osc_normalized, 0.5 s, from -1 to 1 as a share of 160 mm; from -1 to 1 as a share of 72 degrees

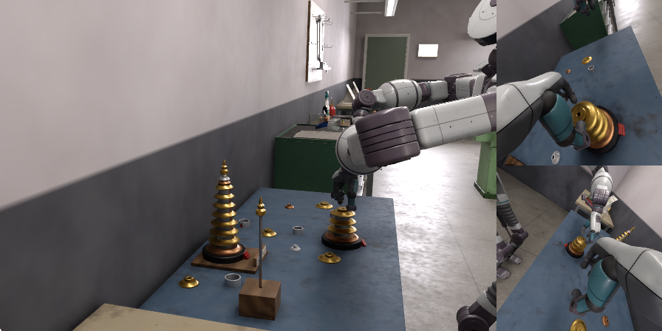R 505 -369 242, 0 3 -100, 11 99 3, 35, tips 23 20 139, 24 96 140, 9 55 93. L 544 -30 129, 2 -2 -100, -50 87 -3, 29, tips 24 -24 133, 25 -93 135, 9 -54 93. Base. Camera 452 1531 603, 26 -94 -21, -96 -27 1

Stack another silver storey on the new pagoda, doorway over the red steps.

[0.000, 0.000, 0.000, 0.000, 0.000, 0.000, 0.42, 0.000, 0.000, 0.000, 0.000, 0.000, 0.000, 0.000, 0.000, 0.000, 0.249, 0.383, 0.158, -0.001, -0.002, 0.171, 0.50, 0.000, 0.000, 0.000, 0.000, 0.000, 0.000, 0.000, 0.000, 0.000, 0.000, 0.000, 0.000]
